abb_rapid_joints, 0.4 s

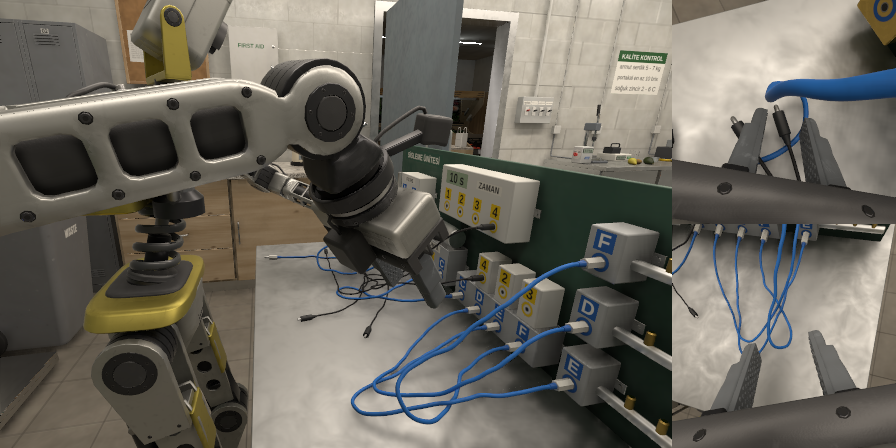R joints 105 114 -94 129 -83 65 -10, 342 -395 286, 54 25 -81, 42 -91 0, 45. L joints 41 48 -67 94 -164 85 103, 496 367 43, 40 54 -74, 80 -60 0, 32. Torso joints 472. Base. Camera 197 -696 445, 20 94 -29, 98 -21 1
T_ROB_R: MoveAbsJ [104.9,113.7,-94.3,128.9,-82.6,65.3,-10.1], vmax, fine, tool0;
T_ROB_R: g_MoveTo 45.4;
T_ROB_L: MoveAbsJ [41.4,48.1,-66.7,93.7,-163.8,84.5,102.7], vmax, fine, tool0;
T_ROB_L: g_MoveTo 31.6;
Set_torso [472.3];
Set_base [0.0,0.0,0.0];

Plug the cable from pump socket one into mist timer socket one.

T_ROB_R: MoveAbsJ [104.9,113.7,-94.2,128.8,-82.6,65.4,-10.0], vmax, fine, tool0;
T_ROB_L: MoveAbsJ [42.6,45.0,-69.6,86.6,-163.9,82.5,106.1], vmax, fine, tool0;
Set_base [-0.1,0.0,0.0];
